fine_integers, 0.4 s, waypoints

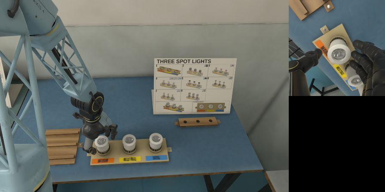R 466 -58 89, 2 -2 -100, 83 -56 3, 73, tips 0 -49 176, 30 47 178, 0 47 178, -30 47 178. Base. Camera -16 -194 873, 69 -7 -72, -8 -100 2
46635,-5844,8850,27455,14680,139,7308,0,-4922,17604,3035,4676,17796,0,4715,17843,-3034,4680,17802,0,0,0

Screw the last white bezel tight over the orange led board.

46618,-6350,8886,17725,25721,370,7313,0,-5036,17606,3034,4669,17802,0,4715,17840,-3034,4633,17824,-5,-4,-1
